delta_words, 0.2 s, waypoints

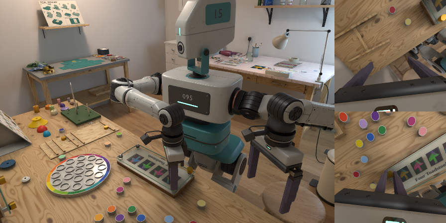R 5 561 611, 0 100 0, -15 0 99, 21. L 270 492 500, 0 100 1, -31 -2 95, 128. Base. Camera 617, -1 43 90, 100 3 0

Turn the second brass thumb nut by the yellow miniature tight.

R right 0 cw 27 close 9 L right 0 B500500500
